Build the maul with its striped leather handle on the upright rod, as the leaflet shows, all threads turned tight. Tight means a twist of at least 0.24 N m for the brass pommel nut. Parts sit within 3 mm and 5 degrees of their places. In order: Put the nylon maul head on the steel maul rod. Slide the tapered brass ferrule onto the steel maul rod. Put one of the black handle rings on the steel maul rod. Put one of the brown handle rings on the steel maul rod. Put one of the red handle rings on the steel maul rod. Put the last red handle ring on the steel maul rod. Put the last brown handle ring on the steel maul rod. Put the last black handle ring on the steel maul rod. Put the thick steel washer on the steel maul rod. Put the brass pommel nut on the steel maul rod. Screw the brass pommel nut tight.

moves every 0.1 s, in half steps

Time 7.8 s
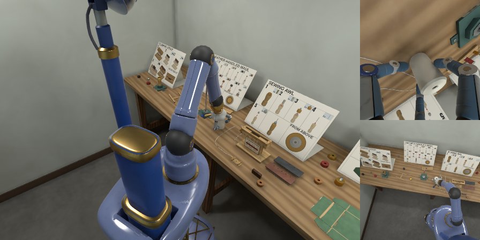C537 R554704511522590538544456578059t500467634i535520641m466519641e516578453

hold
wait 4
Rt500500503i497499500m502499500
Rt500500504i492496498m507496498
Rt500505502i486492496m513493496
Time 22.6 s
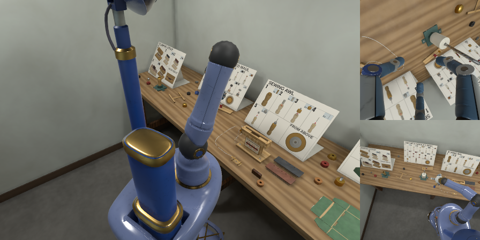C537 R546663510516589543531454583075t500455646i540523647m460523647e533564414

B510439456
B510435454
B511433453
B511434453
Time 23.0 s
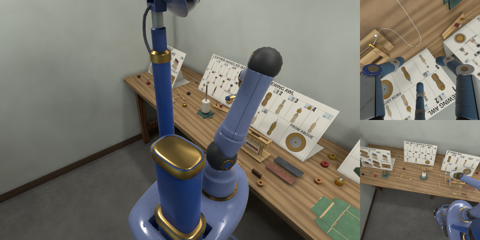C537 R587663489522589541542454578075t500455646i540523647m460523647e561564396

B510438455
B509443459
B509450465
B507460471
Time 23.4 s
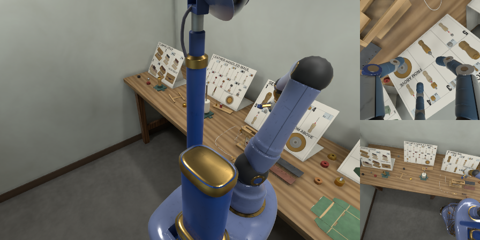C537 R620663466526589538551454573075t500455646i540523647m460523647e583564377

B505471479
B503482487
hold
hold
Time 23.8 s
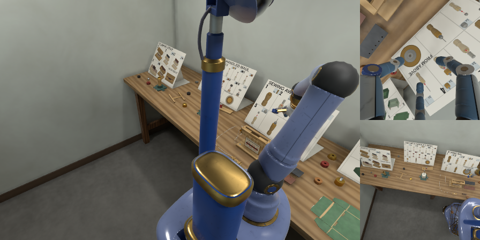C537 R632663457528589537554454570075t500455646i540523647m460523647e591564369

hold
hold
R517506486496492501500t500501500i499499500m501499500
R533512473492482500500t500506495i494497494m506497494
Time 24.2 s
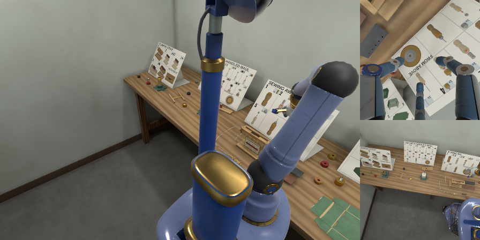C537 R632663456527589536553455572075t500455646i540523647m460523647e592564369

R552518456483468500500t500510490i491495489m509495489
R562522446476456499500t500507497i496498500m504498500
R566524445472450500500t500506498i492495498m508496498
R564524448472448500500t500501498i498499496m502499496
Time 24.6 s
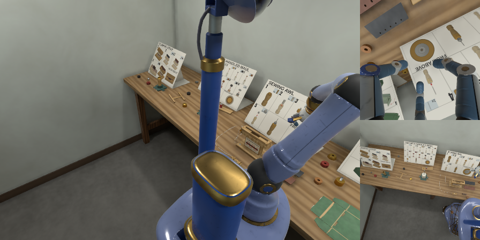C537 R644668446518594528529468590057t500464641i532519643m468519642e606570362

R561522451470448499500t500502498i499499499m501499499
R561524448470448499500t500503499i496497498m504497498e562550486
R564526448469448500500t500499499i501501498m499500498e559552492
R569528448470450499500t500499500i498499498m502499498
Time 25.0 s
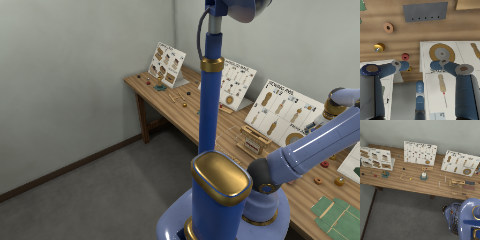C537 R657673434510599513492488599048t500467638i527516639m473516638e619581358

R576532458475458497500t500504498i494497496m506497496
R581538470480472497500t500499498i503502500m497502500
R581540490484492496500t500502498i498499499m502499499
R576538506490508496500t500497499i505503500m495503500
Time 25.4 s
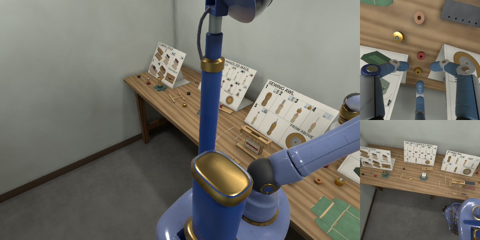C537 R673680427509600500472503596048t500467636i527516637m473516636e629592361

R558530513494512494500t500498500
R541522513497510494500
R521510507
hold
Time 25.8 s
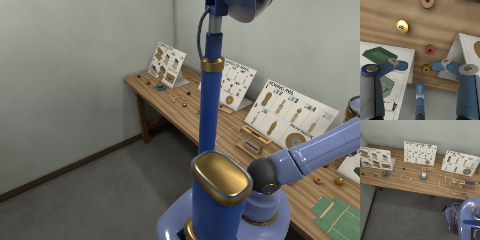C537 R683685429510599496478506597053t500465636i530517636m470517636e633598368

hold
R499500501
R501502501
R510510507501506499500
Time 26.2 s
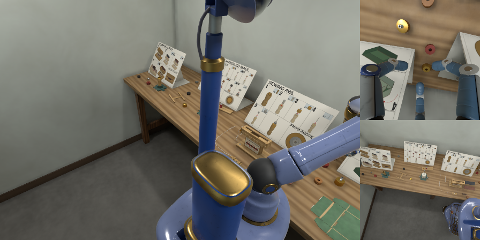C537 R683685429511599496478506597054t500465636i530518636m470518636e633598368

R521522513500514497500e513526518
R530534518499522496500e517538531
R533540521497526494500
R523536523500530497500
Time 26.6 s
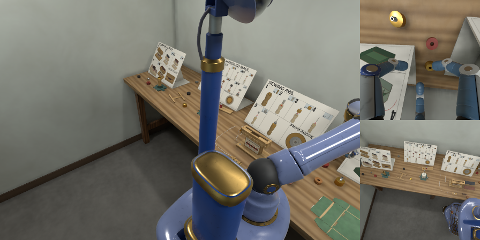C537 R689692433513599494492507599054t500465636i530518636m470518636e635605374

R511530520501532499500
R504526518504534499500
R500526520504534499500
R501530521504530501500
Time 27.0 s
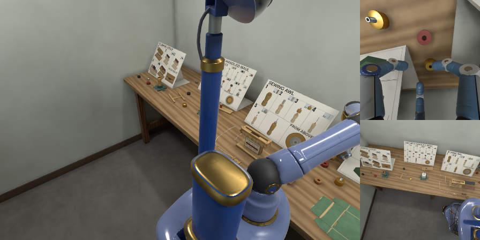C537 R690698437511599493517505598054t500465636i530518636m470518636e636610380

R506534520506524506500
R508536517507524510500
R510534516507524510500
R508530514507520507500
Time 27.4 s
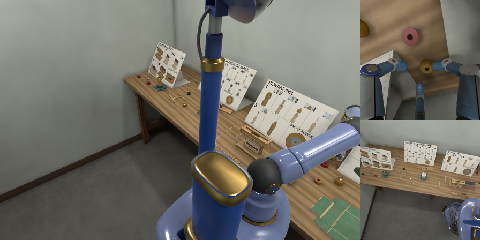C537 R691705441504600496534503594054t500465636i530518636m470518636e638619385

R507522510506514506500
R504512504
hold
hold
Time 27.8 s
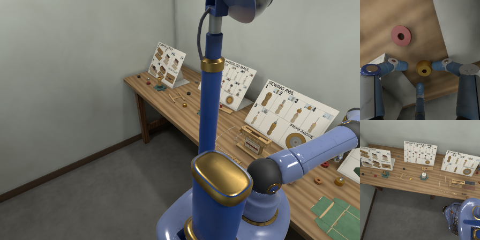C537 R692708442501600498540501592054t500465636i530518636m470518636e639623386

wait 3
R500498500
hold
hold
R501498499
hold
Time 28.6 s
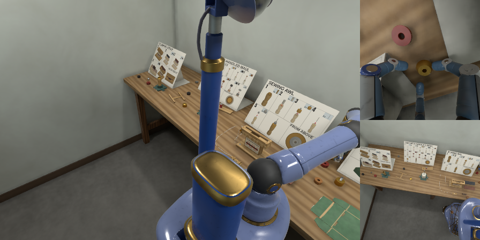C537 R692708442501600498540501592054t500465636i530518636m470518636e639623386

hold
R500510500
R500522500
R500526500
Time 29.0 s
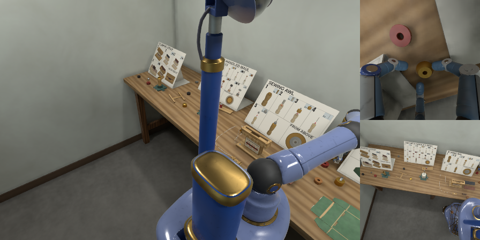C537 R693711442501600498540501592054t500465636i530518636m470518636e639624386

R500526500
R500522500
R500516500
R500510500
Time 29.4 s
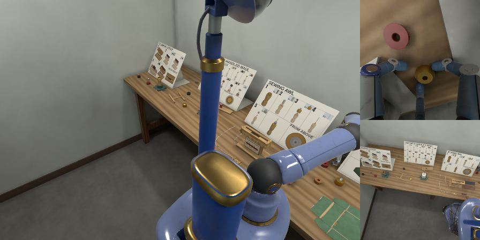C537 R693714442501600498540501592054t500465636i530517635m470518636e639626387

R499508499
R499508499500500500500
hold
Rm500500501
Rt500503498i497498498m503498497
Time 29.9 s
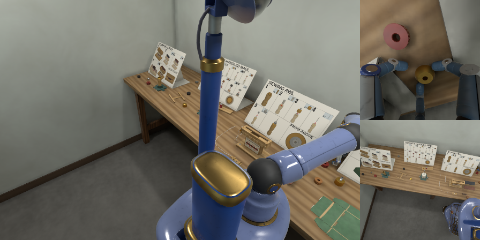C537 R692714442502600499540500592054t500465636i530517635m470518636e639626386

Rt500506497i495497498m505497497
Rt500505497
Ri496498499m504498499
Ri501501500m502499500
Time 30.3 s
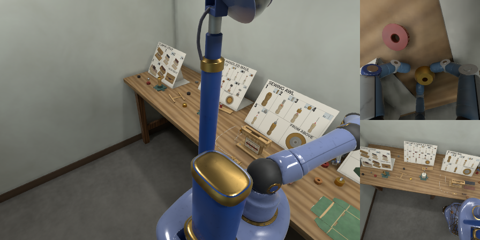C537 R692715442501600499540501592044t500471632i526515633m474515633e639626386

R501502499m500500499
Rt500501500
Rt500503500
Rt500506500
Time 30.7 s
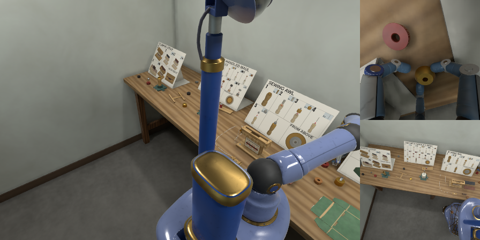C537 R693715442501600499540501592044t500472632i527516632m474515632e639627386

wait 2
Rt500502501
hold
Rt500502500
Rt500502500
hold
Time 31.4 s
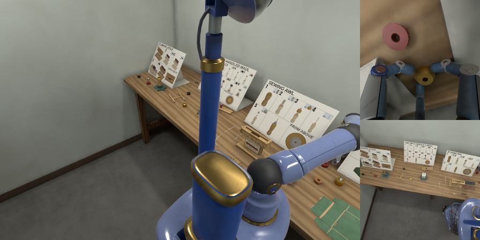C537 R693715442501600499540501592039t500479633i527516632m474515632e639627386

Rt500502500
hold
Rt500502500
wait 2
Rt500501500
hold
Rt500501500
Rt500501500
Rt500501500
Rt500501500
Rt500501500
Rt500501500
Rt500498499i498499499m502499499
Rt500500498i494497498m506497498
Rt500503497i490495496m509495496
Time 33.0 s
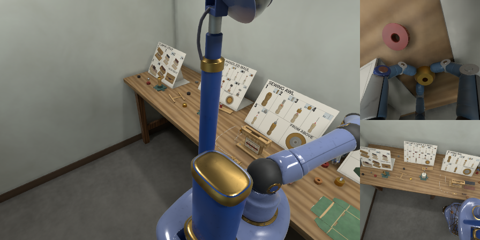C537 R692715442501600499540501592035t500483632i527515632m475515632e639627387

Rt500504497i491495496
Rt500502499i493497497m507497497
Rt500500499i494498498m506498498
hold
Rm506499498
Rt500501500
hold
R500496500
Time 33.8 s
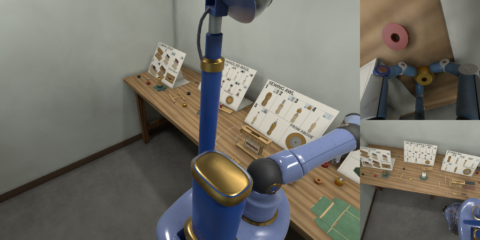C537 R693715442501600498540501592034t500484631i526514632m475513632e639627387

R500482500
R500466500
R497456497499496499500m505498498e497474489
R494454492496492496500t500501499m506498497e497468483
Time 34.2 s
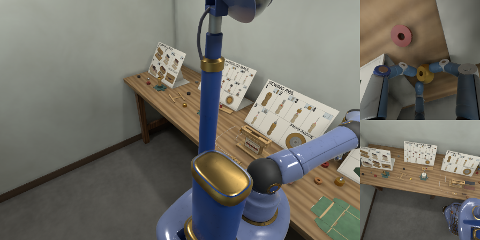C537 R692709442502600498538501593033t500484631i526513632m475513632e639623386

R490456487494482492500i493498497m507498497
R489456483492474489500t500502499i492497496m508498496
R489456480493472490500m508497496
R493458479494472494500
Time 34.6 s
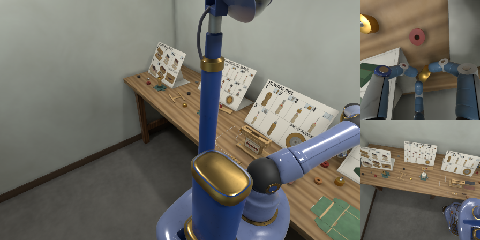C537 R690700438510599494521504598031t500486630i526512632m475512632e637613381

R497464477494468497500
R499468479496466499500
R493466476497466500500
R482460473499466501500
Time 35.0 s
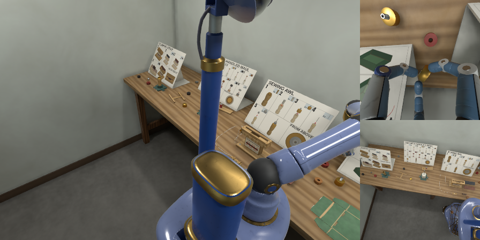C537 R689693433513599494497506600030t500486629i526512632m475511631e636606376

R465454473500466503500
R451452473501470504500
R439454476510492501500
R432458477517516497500e458434438
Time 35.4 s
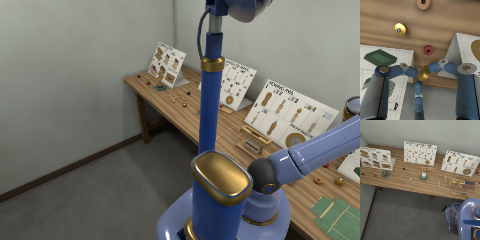C537 R678683428514599500484502599030t500486629i526512632m475511631e630594365

R432464477521528496500
R435468480521530496500
R439470482521530496500
R439472482518530496500
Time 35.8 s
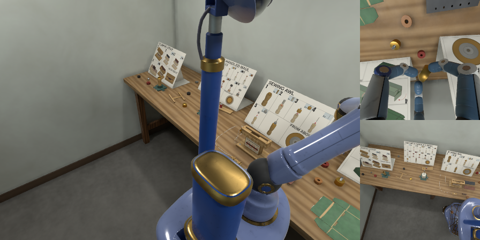C537 R665677424520597512504487599030t500486629i526512632m475511631e618580355

R446474483516524496500
R456480490513516499500
R475488494507508501500
hold
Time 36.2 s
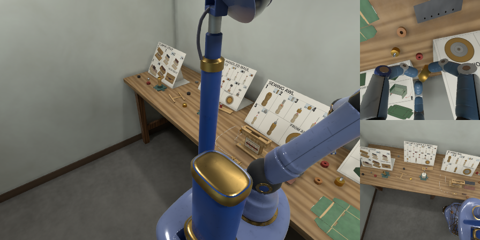C537 R658674422523596516514480597030t500486629i526512632m475511631e607572352

hold
hold
hold
hold
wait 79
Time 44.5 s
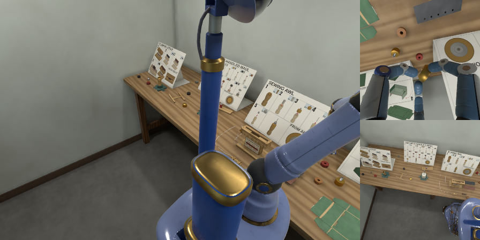C537 R658674422522596516514480597030t500486629i526512632m475511631e607572352

R493504487496502501500
R484508473490502504500
R476510462484500507500
R472514455482500510500e499500496
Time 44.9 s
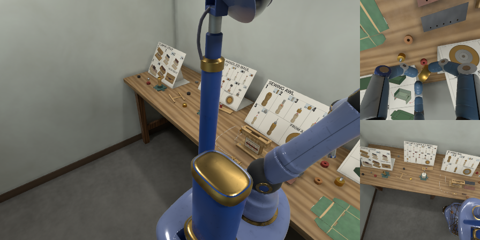C537 R654676416519598509515489598030t500486629i526512632m475511631e606571352

R470516450476502513500e506504500
R467518448472502514500
R467518448467502516500
R466518446466502517500
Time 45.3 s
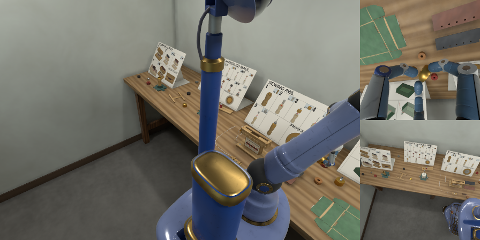C537 R647680404509599488517510598030t500486629i526512632m475511631e607572353

R466518446467502516500
R466520446467502516500
R469522449469502514500
R472528452472502514500
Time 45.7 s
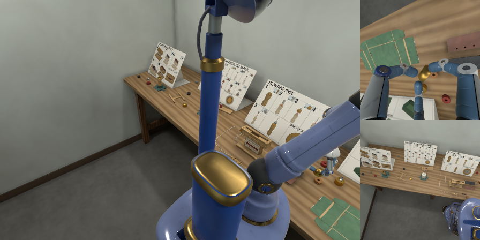C537 R640684393498594467516533593030t500486629i526512632m475511631e611574357

R473534459477502511500e531524508
R475540466486502508500e530524504
R482546473e525522503
R486548483497500500500e524520504
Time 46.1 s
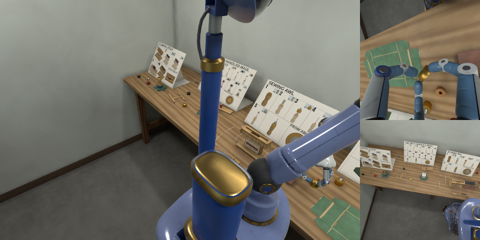C537 R635693386493591459515542590030t500486629i526512632m475511631e617579358

R489550489
R492546494
R494536497
R497524497
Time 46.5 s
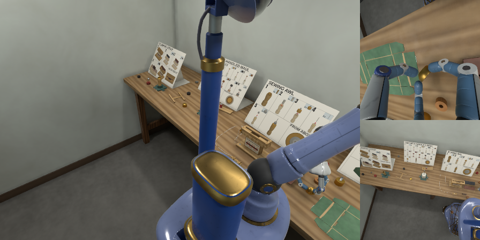C537 R634702384493591458515543589030t500486629i526512632m475511631e622584360

R499512499
hold
hold
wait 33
R500500500
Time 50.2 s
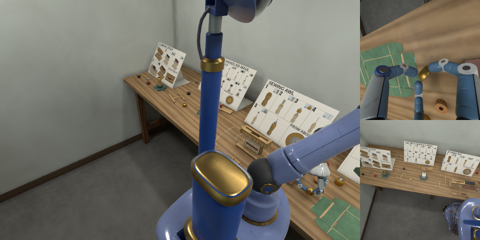C537 R634703384494591458515542589030t500486629i526512632m475511631e623585360

R499510499
R499518499
R500518506
R501512513
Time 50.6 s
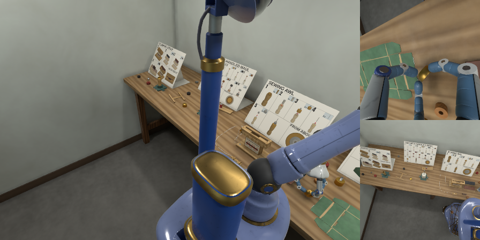C537 R634707384494591458515542589030t500486629i526512632m475511631e625587361

R503506517
R504502521
R504502521
R504506521
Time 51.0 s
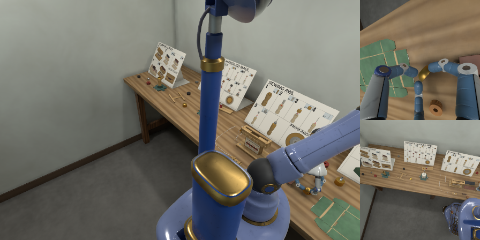C537 R634708389494591458515542589030t500486629i526512632m475511631e626589364

R503508520
R503512520
R500516517
R501518513
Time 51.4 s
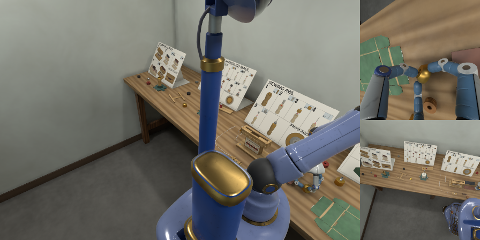C537 R635710393494591458515542589030t500486629i526510631m474509631e628591367

R501512507
hold
hold
hold
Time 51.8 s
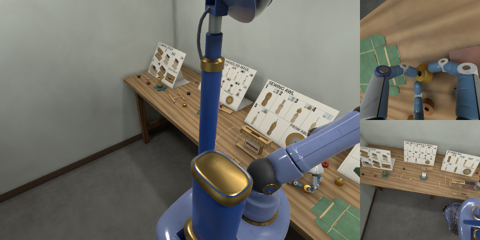C537 R635711394494591458515542589030t500486629i526511631m474510631e629593368

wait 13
Ri492499497m508499497
Rt500496502i494500499m506500499
R500500500t500488504i499503502m500503502
Rt500481506i504505505m496506505
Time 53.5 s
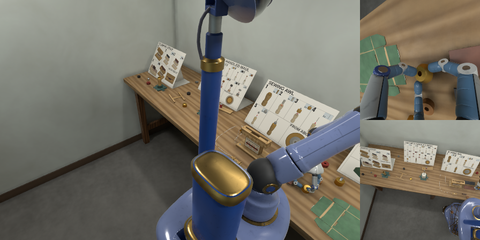C537 R635711394494591458515542589033t500482631i526512632m474511632e629593368

Rt500483504i505506504m495506504
Rt500490502m495505503
Rm498503501
Ri503503501
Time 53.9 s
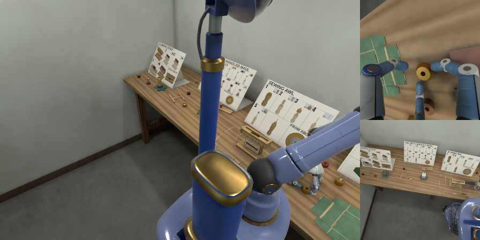C537 R635711393494591458515542589052t500466636i528516635m470518636e629593368

R499502501
Ri503503501
Ri504504501
Rt500500501
Ri504505502
Ri505505502
hold
Ri505505501
R499500501503500500500i505506501e501500490
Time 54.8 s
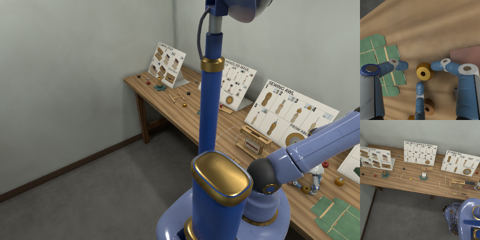C537 R635711393493591459515542590052t500466637i529516636m470518636e629593368

R499496501510500499500e496492479
R497492500518500496500
R497490500525500494500i505505501
R500490497533500496500i502502500
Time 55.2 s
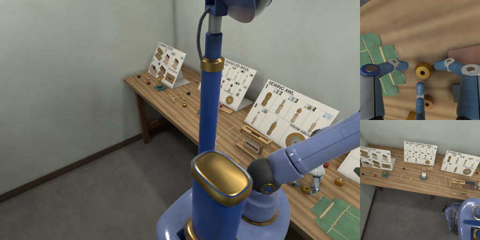C537 R635710394496596473515528595057t500466637i534521637m470518636e626589361

R503490494537500494500i498497499
R501490493535502493500i497496499
R497494492533502496500
R497498492525500497500i498498500
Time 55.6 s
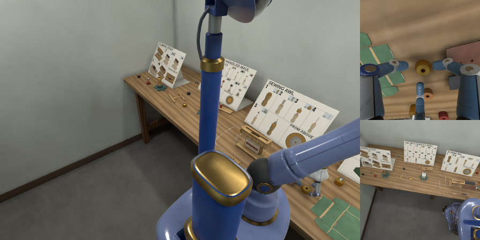C537 R635709393500600496516504599054t500466637i531518636m470518636e620583349

R500502492516500499500
R499502496507500499500
R501500499503500500500
hold
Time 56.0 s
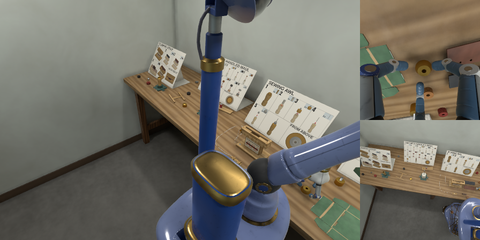C537 R635709392500600502516498599053t500465637i530517636m470518636e618582345

R500500500
hold
R499512499e510510499
R500528497
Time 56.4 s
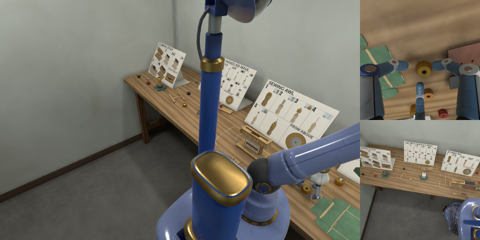C537 R635711392500600502516498599053t500465637i530517636m470518636e619583345

R499532499
R499528501
R499518499
R500510500t500499501
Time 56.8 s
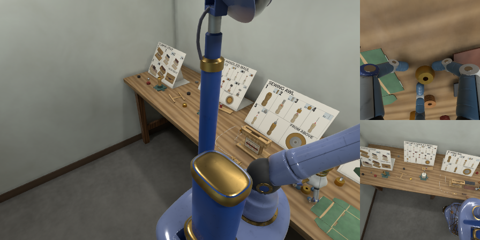C537 R635715392500600501516499599053t500466635i530518636m470518635e622585347

hold
hold
Rt500504498i496498497m504497497
Rt500505498i495497497m505497497
hold
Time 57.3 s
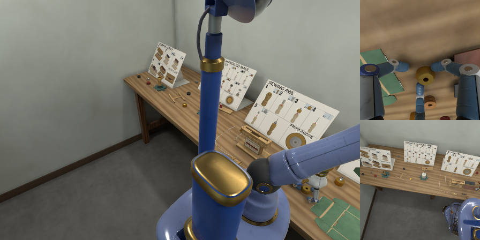C537 R635715392500600501516499599047t500469633i527516633m473516633e623586347

Ri497498499m504498500
Ri499500500m501500500
Rt500501500
Rt500502500m500501500
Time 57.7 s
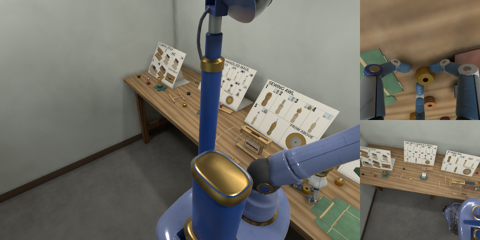C537 R635716392500600501516498599044t500471632i526515633m474515632e623586347

Rt500504500
Rt500505500
hold
Rt500503500
Rt500502500
